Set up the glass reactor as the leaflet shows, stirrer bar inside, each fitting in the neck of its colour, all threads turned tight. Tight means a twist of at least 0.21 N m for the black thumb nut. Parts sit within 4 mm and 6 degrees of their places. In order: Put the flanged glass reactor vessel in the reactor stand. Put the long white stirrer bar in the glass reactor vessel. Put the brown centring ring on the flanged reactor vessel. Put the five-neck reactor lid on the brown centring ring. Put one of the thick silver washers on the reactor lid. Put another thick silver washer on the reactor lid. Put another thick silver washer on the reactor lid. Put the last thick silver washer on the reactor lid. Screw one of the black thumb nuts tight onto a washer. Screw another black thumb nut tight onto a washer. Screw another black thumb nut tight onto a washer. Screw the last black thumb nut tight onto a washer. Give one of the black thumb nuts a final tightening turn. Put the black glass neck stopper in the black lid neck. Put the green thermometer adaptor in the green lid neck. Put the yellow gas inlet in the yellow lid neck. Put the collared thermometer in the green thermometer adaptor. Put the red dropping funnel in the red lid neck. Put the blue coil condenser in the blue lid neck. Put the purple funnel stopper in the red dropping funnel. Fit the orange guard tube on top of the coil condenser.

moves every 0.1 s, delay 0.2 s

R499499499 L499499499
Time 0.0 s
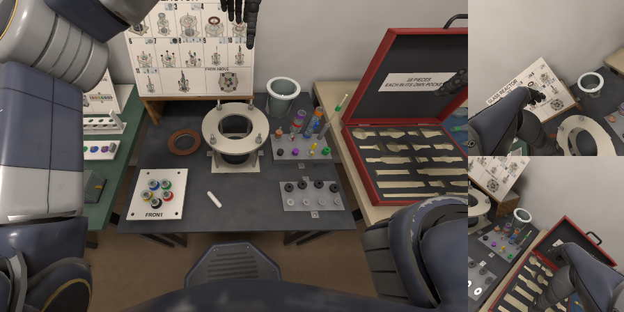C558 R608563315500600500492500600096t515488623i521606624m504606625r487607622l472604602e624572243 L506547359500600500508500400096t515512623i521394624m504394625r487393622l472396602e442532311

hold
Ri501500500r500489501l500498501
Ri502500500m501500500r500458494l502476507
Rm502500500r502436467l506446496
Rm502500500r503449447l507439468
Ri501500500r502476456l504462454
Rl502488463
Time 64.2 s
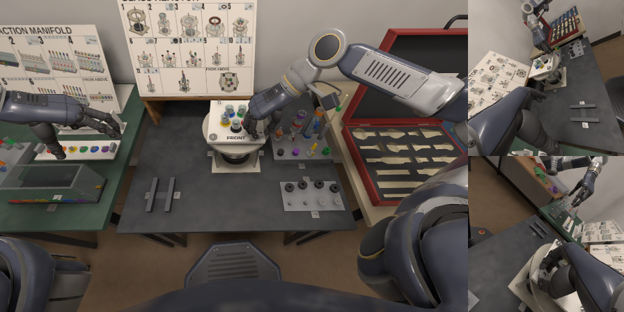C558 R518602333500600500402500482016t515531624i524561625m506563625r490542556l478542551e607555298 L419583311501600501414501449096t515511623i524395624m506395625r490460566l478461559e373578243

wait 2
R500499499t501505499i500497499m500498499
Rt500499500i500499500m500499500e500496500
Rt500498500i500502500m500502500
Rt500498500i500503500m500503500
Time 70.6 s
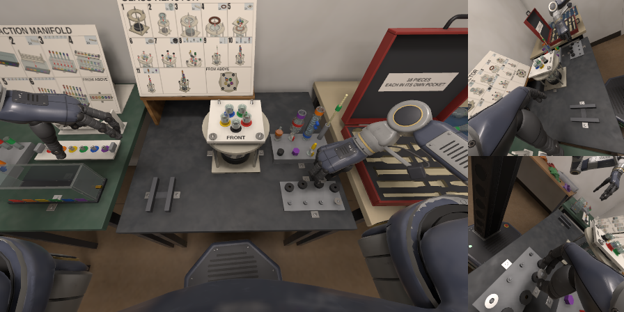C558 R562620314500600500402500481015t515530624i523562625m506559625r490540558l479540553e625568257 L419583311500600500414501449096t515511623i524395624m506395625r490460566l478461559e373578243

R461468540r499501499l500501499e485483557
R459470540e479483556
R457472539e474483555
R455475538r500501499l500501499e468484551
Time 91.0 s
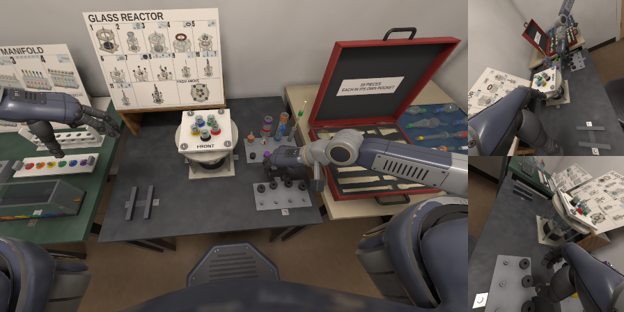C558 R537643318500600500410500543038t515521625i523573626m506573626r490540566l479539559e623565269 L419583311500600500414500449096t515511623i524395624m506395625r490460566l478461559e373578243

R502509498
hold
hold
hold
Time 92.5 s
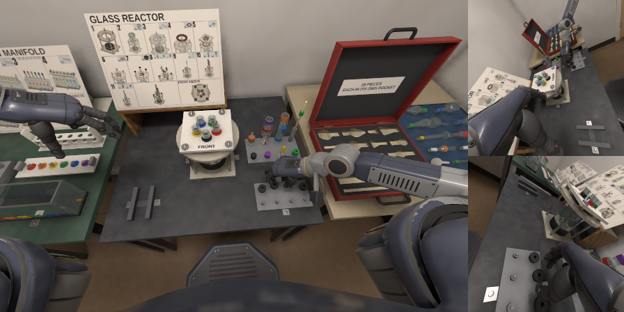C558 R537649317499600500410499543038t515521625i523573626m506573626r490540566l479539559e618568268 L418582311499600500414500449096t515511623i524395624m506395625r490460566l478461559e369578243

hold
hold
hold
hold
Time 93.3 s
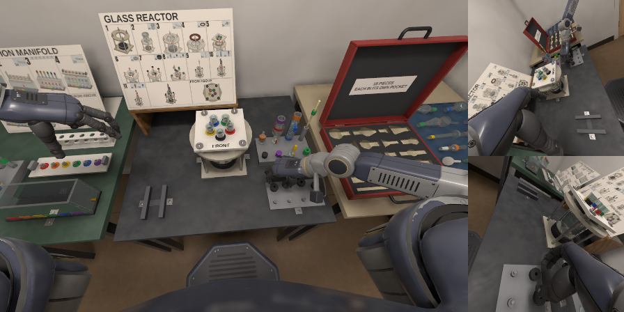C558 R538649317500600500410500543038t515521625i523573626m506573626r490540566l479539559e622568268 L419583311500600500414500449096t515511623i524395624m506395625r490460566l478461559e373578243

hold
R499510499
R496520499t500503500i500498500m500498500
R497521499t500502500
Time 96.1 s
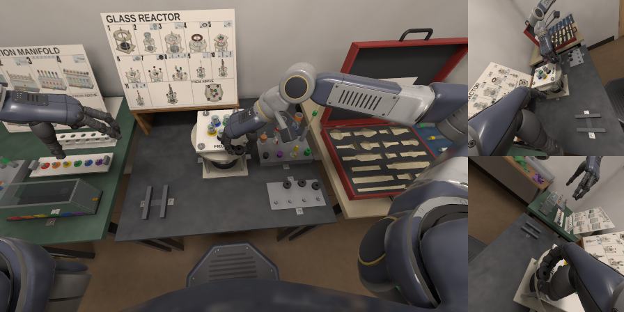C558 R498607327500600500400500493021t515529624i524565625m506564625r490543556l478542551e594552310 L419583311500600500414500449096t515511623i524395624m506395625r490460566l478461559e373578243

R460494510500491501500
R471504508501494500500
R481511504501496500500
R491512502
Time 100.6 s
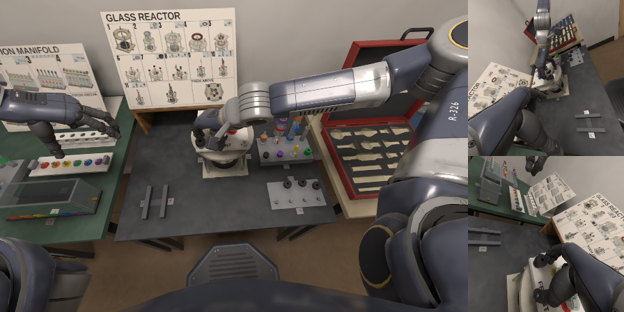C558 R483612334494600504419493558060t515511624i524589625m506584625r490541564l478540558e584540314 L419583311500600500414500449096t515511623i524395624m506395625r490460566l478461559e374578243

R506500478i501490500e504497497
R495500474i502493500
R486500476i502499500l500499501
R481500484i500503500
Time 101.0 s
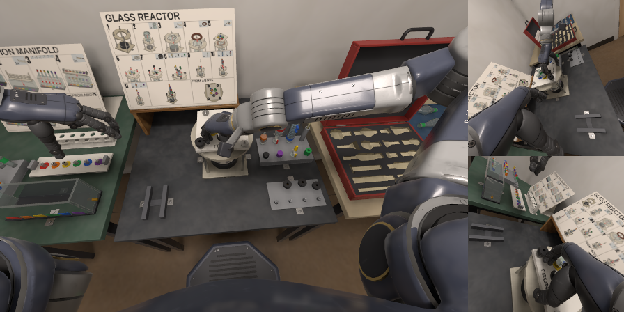C558 R487612329494600504419493558055t515511624i523580625m506583625r490541566l479540559e587539312 L419583310500600500414500449096t515511623i524395624m506395625r490460566l478461559e373578243

R477501491m502505501
R479503502i500503500m502508501
R483503511i500502500m502512502e483500507
R491503518m501513502e490497503
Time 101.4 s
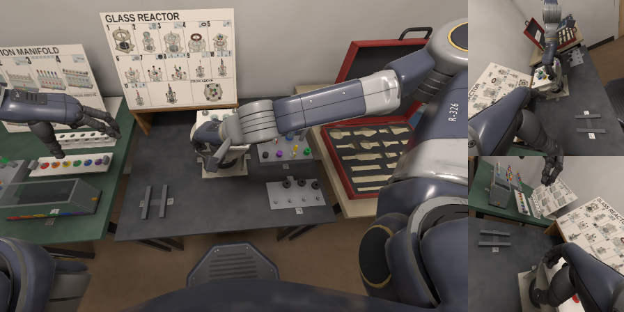C558 R479612322493600505419492558051t515511624i524581625m506574623r490541566l479539560e578542317 L419583311500600500414500449096t515511623i524395624m506395625r490460566l478461559e373578244

R500501521m500511502
R509500521
R513499517m498500500
R516499511m499495499
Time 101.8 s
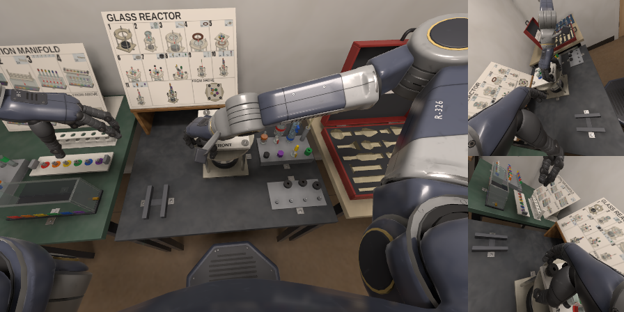C558 R477612329494600504418493557059t515511624i524582625m508588626r490541566l479539560e578541317 L419583311501600500414501449096t515511623i524395624m506395625r490460566l478461559e374578243

R518500506m499494499
R519500499i499494500
R518500492i499492500e513495492
R513500484i499490500
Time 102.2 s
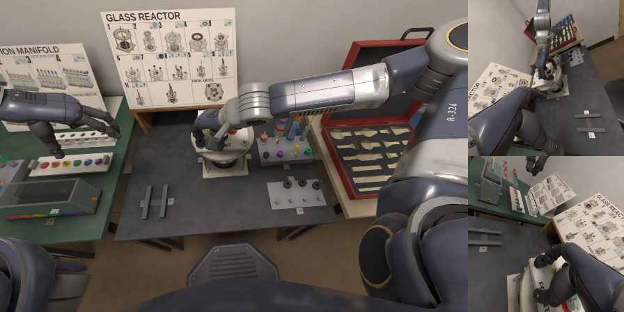C558 R482612334494600504418493557060t515511624i525588625m506584625r490541566l479539560e583541315 L419583311500600500414500449096t515511623i524395624m506395625r490460566l478461559e374578243

R506500477i500491500
R495499474i501494500
R486499476i501500500
R481501484i501503500e479502511
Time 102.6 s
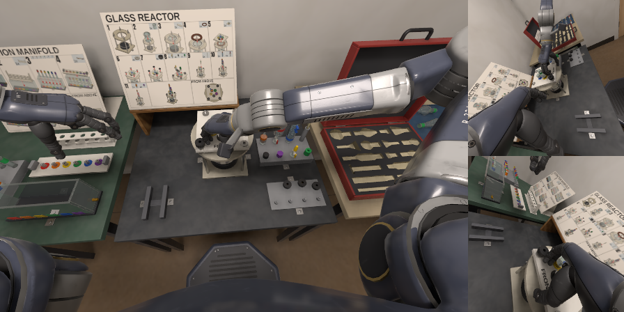C558 R487613329494600504419493558055t515511624i522579625m506583625r490541566l479539560e587540312 L419583310500600500414500449096t515511623i524395624m506395625r490460566l478461559e373578243

R478502491i500504500
R480503502m502509502
R484503511m502512502
R491503518m501514502
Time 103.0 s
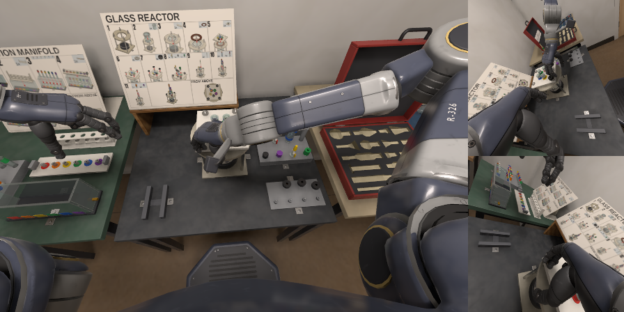C558 R480612323493600505419492558051t515511624i524581625m506573623r490541566l479539560e580541316 L419583311500600500414500449096t515511623i524395624m506395625r490460566l478461559e373578243

R499501521m500511502
R508500521m499507501
R514499517m498500500e510497495
R516499511m499495499e513495493
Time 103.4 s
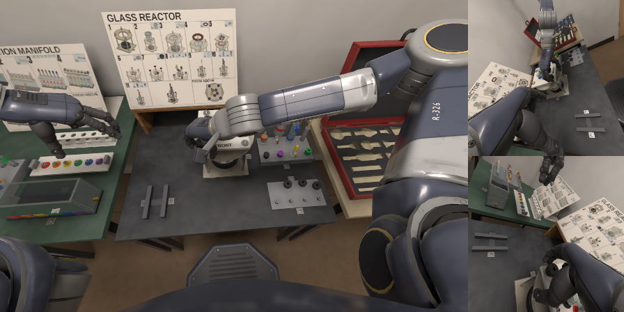C558 R476613328494600504418493557058t515511624i523582625m508587626r490541566l479539560e577542318 L419583311500600500414501449096t515511623i524395624m506395625r490460566l478461559e374578243

R518500505i500498500e514496492
R519500499i500495501m500496500
R518500492i500493500
R514500484i500490500
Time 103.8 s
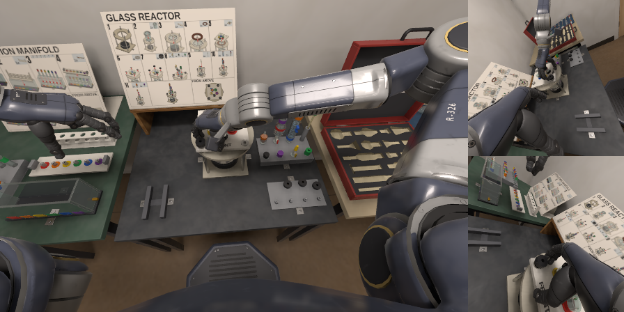C558 R483613334494600504419493558060t515511624i524588625m507584625r490541566l479539560e585540314 L419583310500600500414501449096t515511623i524395624m506395625r490460566l478461559e374578243

R507500477i500490500
R495499473i501493500
R485500475i501499500
R481501484i500503500e479501511
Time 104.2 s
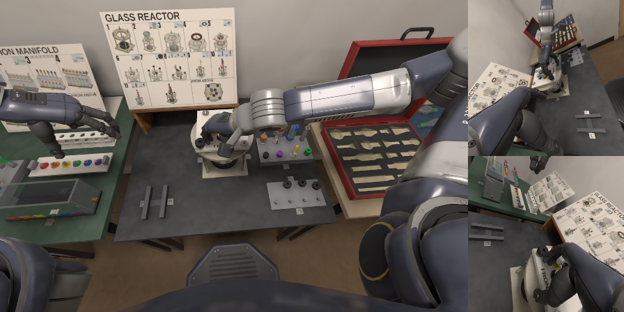C558 R487613327494600504419493558055t515511624i523579625m506583625r490541566l479539560e586541313 L419583310500600500414500449096t515511623i524395624m506395625r490460566l478461559e373578243

R478502491i500504500
R479503502m502509501
R483503511i500502500m501512502
R491502518m500513502
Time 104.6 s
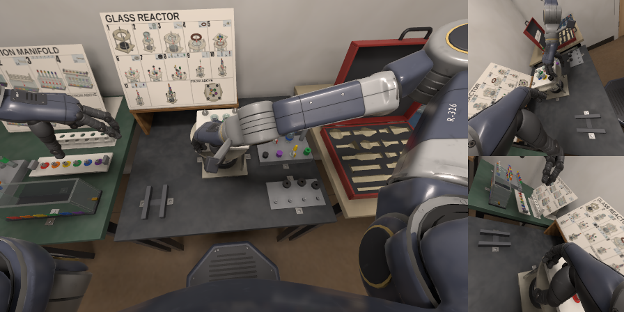C558 R480612323493600505419492558051t515511624i524580625m506574624r490541566l479539560e580541316 L419583311500600500414500449096t515511623i524395624m506395625r490460566l478461559e373578244

R500501521m499510501
R508500521
R513499517m499499500e510496495
R516499511m500495500e513494493
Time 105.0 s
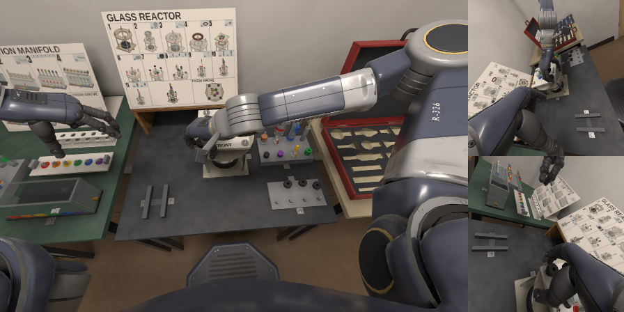C558 R476613328494600504418493557058t515511624i524582625m507587626r490541566l479539560e577543318 L419583311501600500414501449096t515511623i524395624m506395625r490460566l478461559e374578243

R517500506
R512500502i499495500
Ri499493500
Ri499492500
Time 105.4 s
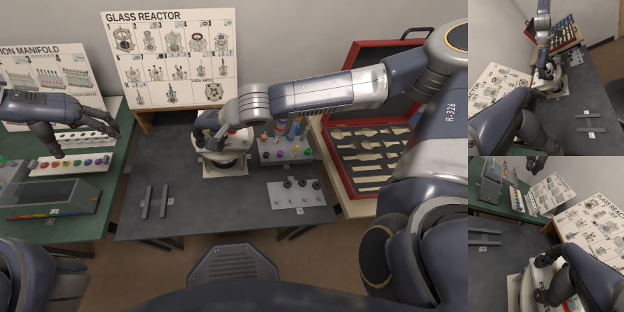C558 R483613334494600504419493558059t515511624i524587625m507584626r490541566l479539560e583541315 L419583311500600500414501449096t515511623i524395624m506395625r490460566l478461559e374578243

Ri500492500
Ri500492500
hold
Ri500493500m500499500
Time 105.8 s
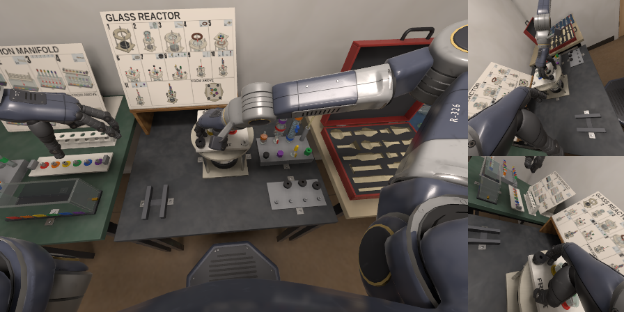C558 R483613334494600504419493558058t515511624i523585625m507583626r490541566l479539560e583541314 L419583310500600500414500449096t515511623i524395624m506395625r490460566l478461559e374578243

Ri500493500
hold
R503500496
R508500493
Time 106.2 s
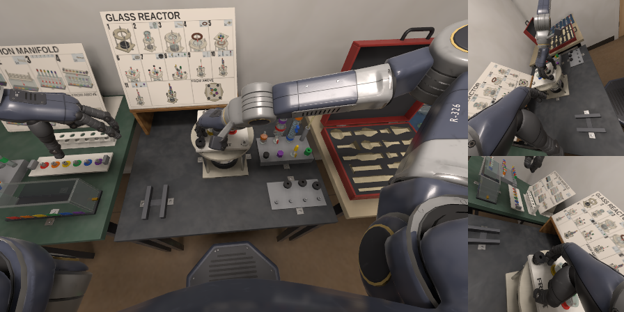C558 R483613335494600505419493558056t515511624i523582626m507582626r490541566l479539560e583541314 L419583310500600500414500449096t515511623i524395624m506395625r490460566l478461559e374578243

R513499488
R511499482i501495499
R505500478
R494500475i502501500
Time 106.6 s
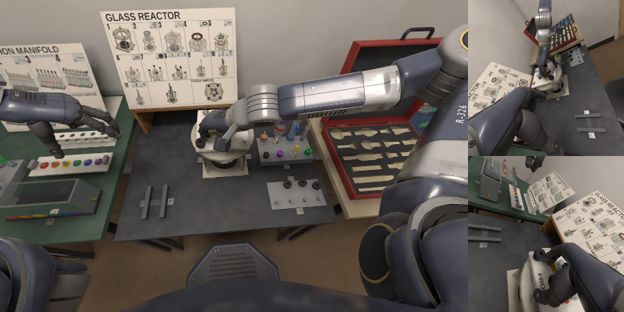C558 R486613333494600504419493558055t515511624i523580626m507582626r490541566l479539560e586541313 L419583310500600500414500449096t515511623i524395624m506395625r490460566l478461559e374578243

R486500478i500505500e484502509
R480500484i500505501e478500511
R477501492m502507500e477503512
R479503502i500502500m502512501
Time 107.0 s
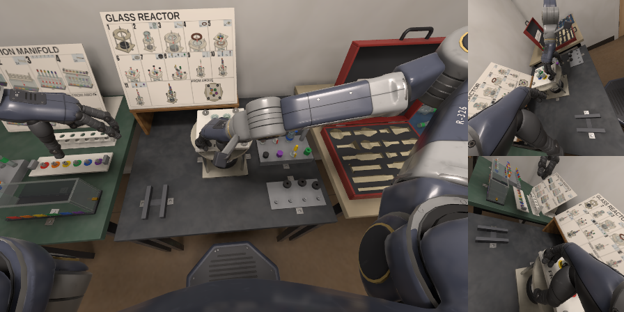C558 R484612324494600505419492559051t515511624i524579625m505574624r490541566l479539560e582541315 L419583311500600500414500449096t515511623i524395624m506395625r490460566l478461559e373578243

R484503512m501513502
R493502519m500513502
R501501520
R509500519
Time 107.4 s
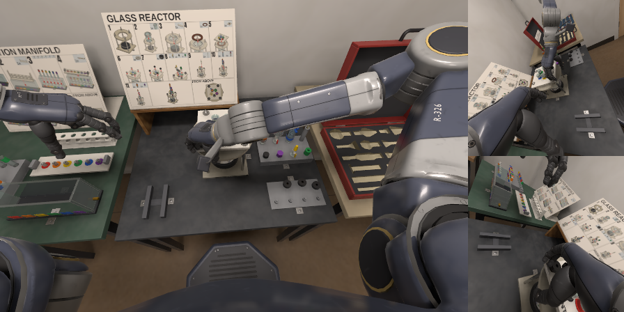C558 R477613324494600504418492557055t515511624i524582625m508580625r490541566l479539560e577543318 L419583311500600500414501449096t515511623i524395624m506395625r490460566l478461559e374578244

R513499516m499498500e510496495
R516499512m499495499
R518500505i499497500
R519500498i499494500m500496499
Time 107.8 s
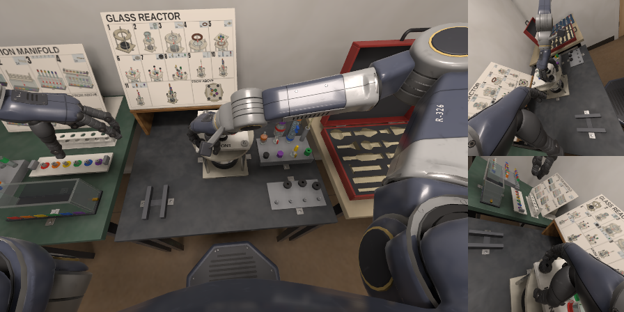C558 R479613333494600504418493557060t515511624i525586625m507587626r490541566l479539560e581542316 L419583311500600500414500449096t515511623i524395624m506395625r490460566l478461559e374578243

R518500491i499492500m500498500
R513499484i500490500
R506499477i500490500e503497497
R494500473
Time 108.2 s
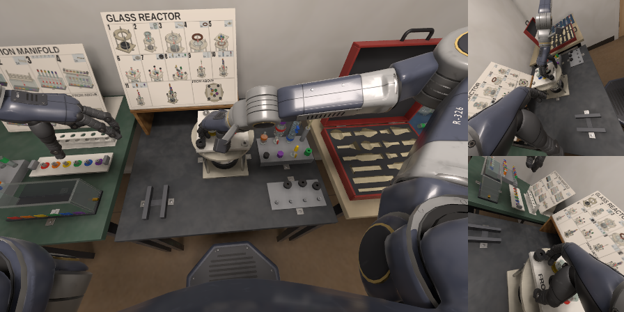C558 R487614332494600504419493558058t515511624i523585625m506582625r490541566l479539560e588542312 L419583310500600500414500449096t515511623i524395624m506395625r490460566l478461559e374578242

R487500475i501499500
R492500483i501503500
R498498488t500505500i501497500m502498501
R500487494
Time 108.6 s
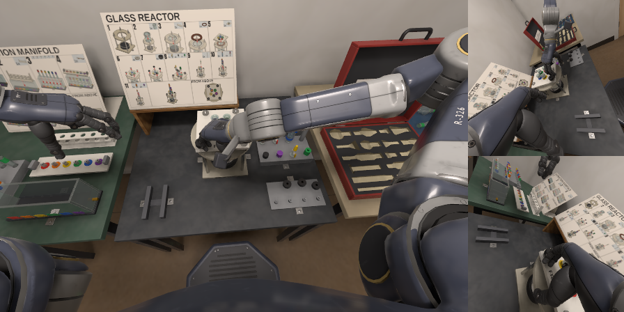C558 R484613323494600505419492558052t515511624i523578625m505579624r490541566l479539560e585543314 L419583311500600500414500449096t515511623i524395624m506395625r490460566l478461559e373578243

R499478499499497499500t500505500e499476493
R494485507499488498500t500505500e496476495
R488495515499478498500t501517497i499492499m500492498r500500498l500501498
R484499520499474499500t500505500i499498500m500497499r500499500l500500499
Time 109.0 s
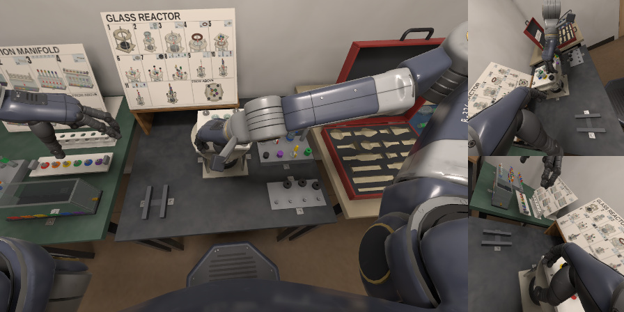C558 R484607322495600504416494554045t515516624i524575625m506576625r490541566l479539560e584535312 L419583311500600500414500449096t515511623i524395624m506395625r490460566l478461559e374578243

R483499521500473499500t501514497i499493499m500492498r500500498l500501498e492538514
R483499519500472498500t499492502i500505501m500504502r500500501l500500501e487555517
R487500515500470498500m500504501e479561516
R494503507500465498500e475546511
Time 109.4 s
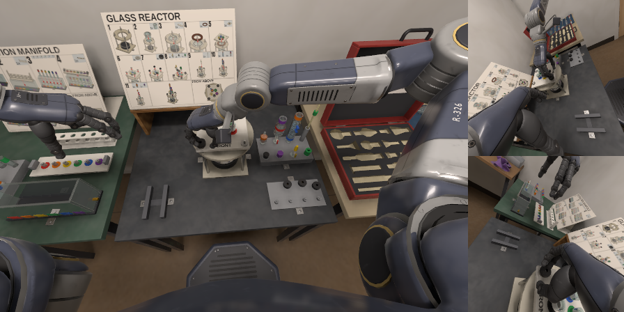C558 R477606331497600501402497518026t516528623i523570624m506570624r490540565l478539558e580550318 L419583311500600500414500449096t515511623i524395624m506395625r490460566l478461559e374578243

R499506500501468498500t500496500
R501509498501482499500
R502512499t500504500i500499500
R502512499t501510499i500496500m500497500r500500499l501500499
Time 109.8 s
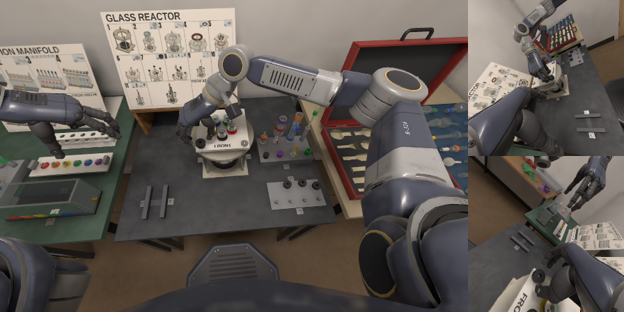C558 R474609334500600500404500473042t515519624i523575626m506575625r490540566l478539560e571564321 L419583310500600500414500449096t515511623i524395624m506395625r490460566l478461559e374578243

R501509500t500505500i500495500m500496500r499500500l501500500
R501505500t500504500i500495500m500496500r500500501
R501501499t500502500i500495500m500496500r500500501
Rt500503500i500495500m500496500
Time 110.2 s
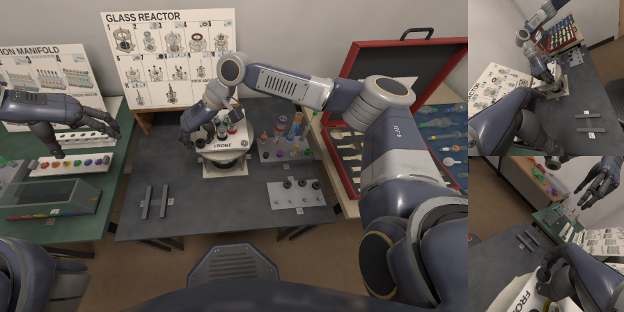C558 R474613334500600500404500471031t515525624i523571626m506572625r490540566l479539559e571566321 L419583310500600500414500449096t515511623i524395624m506395625r490460566l478461559e373578243

Rt500503500i500495500m500496500
Rt500499500i500494500m500496500
Ri500499499m500496500
Ri500500499m500496500
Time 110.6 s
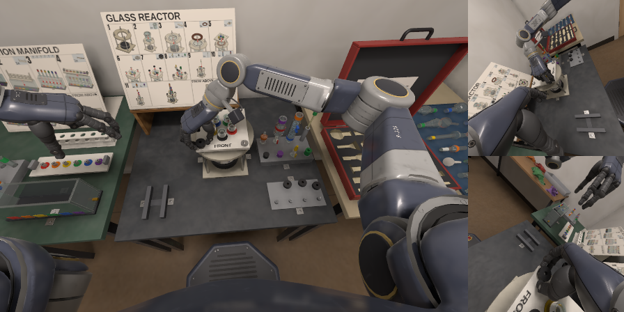C558 R474613334500600500404500471026t515527624i523567626m506568625r490540566l479539560e571566321 L419583310500600500414500449096t515511623i524395624m506395625r490460566l478461559e374578243

Rt500501500i500497499m500501500
Rt501515496i499490498m500494497r500500498l500500499
Rt502525492i498485496m499490495r500500497l500500497
Rt502520494i498487497m500491497
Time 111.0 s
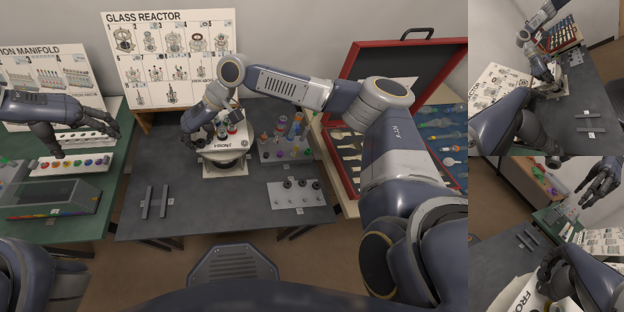C558 R474613334500600500404500471025t515526624i524566625m506566625r490540566l479539560e571566321 L419583311500600500414500449096t515511623i524395624m506395625r490460566l478461559e374578243

R501499499500507500500t502523492i498485495m500490496r500500497l501500497
R501499499501523500500t503527490i498483494m500488495r500500497l501501498e513488497
R501499500501535500500t504528489l501501498
R501499500500537500500t506531488i497482494m499486495r500500497l500500498e509471498
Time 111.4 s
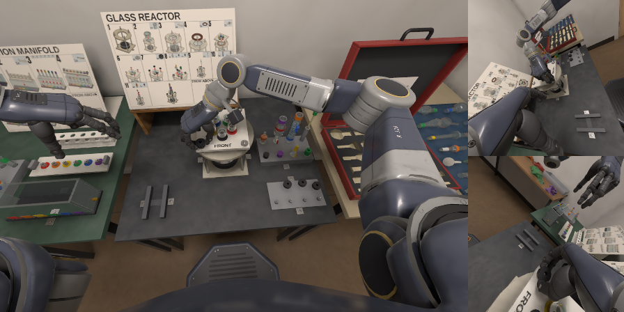C558 R474614334500600500402500481021t514528624i524564625m507564624r490540563l479539556e574564320 L419583310500600500414500449096t515511623i524395624m506395625r490460566l478461559e374578243

R501499499500536500500l500500498
R501499499500536500500t507528490i496484495m499488496r500501497l500500498e496490501
R501499499500536501500t508528490m499488495r500501497l500501498e492514503
R501499500500536501500
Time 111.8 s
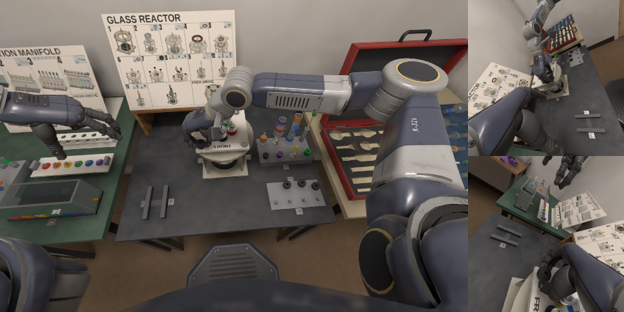C558 R474615334501600500404500529019t512529624i526563625m507564625r490540560l479540554e576556320 L419584311500600500414500449096t515511623i524395624m506395625r490460566l478461559e374579243

R501499500500534500500t510532487i496482493m499486494r499501498l500501499
R501499500501530499500t509530488m499487494l500501499
R501499500501526500500t510530488r500501499
R501499500500518500500t510534485i497481492m500486493r500502499e483496503
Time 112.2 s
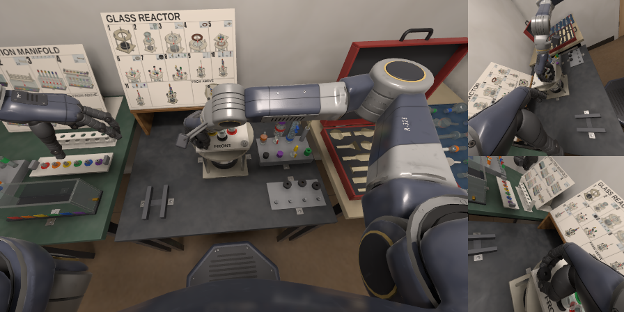C558 R474614334500600500432500574020t512529624i525563626m506564625r490541557l479541552e571558322 L419583311500600500414500449096t515511623i524395624m506395625r490460566l478461559e373578243

Rt511538482i496479491m500484492
R501499500500502500500t512540481i496478491m499483492
hold
hold
